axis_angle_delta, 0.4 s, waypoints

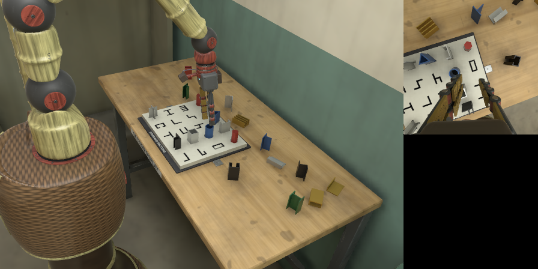R 522 14 146, 8 -11 -99, -15 -98 10, 39. Base. Camera 70 -939 876, 32 72 -61, 93 -37 4

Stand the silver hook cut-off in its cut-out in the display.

position: 8.5 -5.5 0.2; rotation: -0.30 -0.42 -0.86 31.5; gripper: 3.2
